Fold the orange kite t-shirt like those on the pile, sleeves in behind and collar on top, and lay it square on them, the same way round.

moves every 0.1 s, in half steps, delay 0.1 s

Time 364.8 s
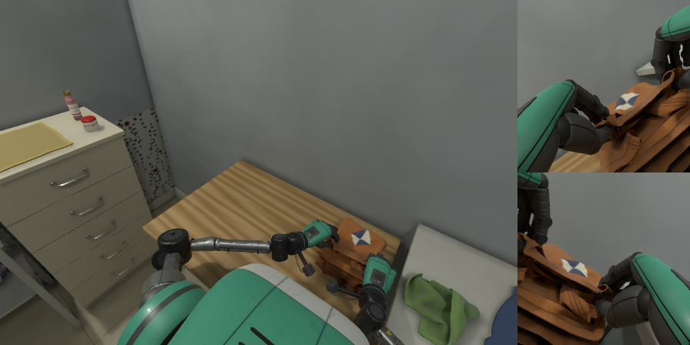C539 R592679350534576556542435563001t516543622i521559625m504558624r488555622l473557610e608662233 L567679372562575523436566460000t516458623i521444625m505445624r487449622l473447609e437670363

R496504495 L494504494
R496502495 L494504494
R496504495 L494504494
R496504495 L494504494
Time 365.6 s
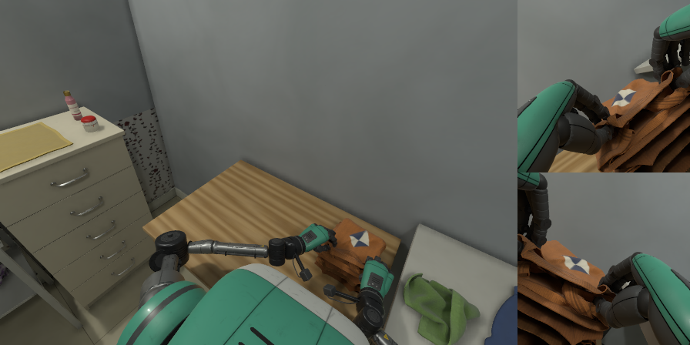C539 R591681348534575556542434563001t516543622i521559625m504558624r488555622l473557610e608662232 L566681370562575523436566460000t516458623i521444625m505445624r487449622l473447609e435671362

hold
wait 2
R498498499 L498498499t500494498i499506498m500501500
R498496499 Lt500495498
R500496500t500503500i499495499l500501500 Lt500497499i500504499m499500500r500499500l499498500
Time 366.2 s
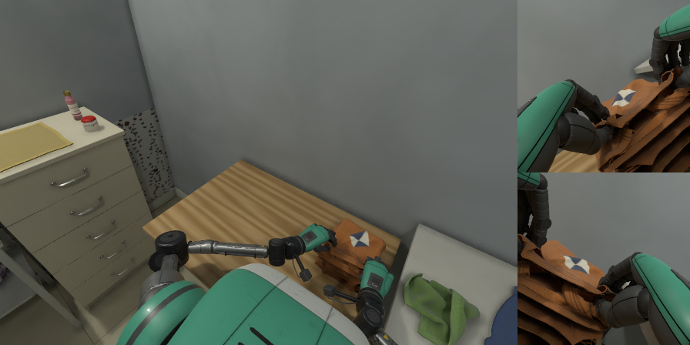C539 R590681348534576556542435563001t516543622i521559625m504558624r488555622l473557610e608662232 L565681370562575523436566460000t516458623i521444625m505445625r487449622l473447609e435671362

R499496502t499495502i499499500m500501501r500504500l500505500 L500498500499500502500t500503501i500500499m500498501r500494500l500495500
R499496502499500502500t499490502i500502500m500503501r500506500l500506500 L500496500t499507502i500497500m500496501r500492500
R500496500t499490502r500506500l500506500 Lt499507501i500496500r500493500l500494500
R500496500t500491501i500505500m500504500r500505500l500505500 L498498499t500507501i500495501m500496500r500494500l500494500
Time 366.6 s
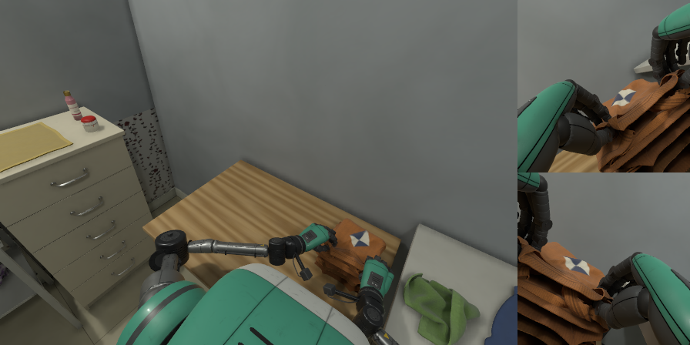C539 R590680348533576556543435563011t515535624i521560625m504561625r488561622l473563610e608662232 L566681370562575522435565460007t515464624i521442625m504442626r487442621l473442609e436671362

R500496500t500496500i500503500m500502500l500503500 L498498499t500503500i500498500m500498500r500497500
R500496500t500496500i500504500m500504500r500504500l500503500 Lt500504500i500497500m500496500r500496500l500495500
Ri500502500 L499496497499500502500t500502500m500498500r500498500l500497500
R498496499t500496500i500503500m500504500r500503500l500503500 Lt500504500i500496500m500496500r500497500l500496500
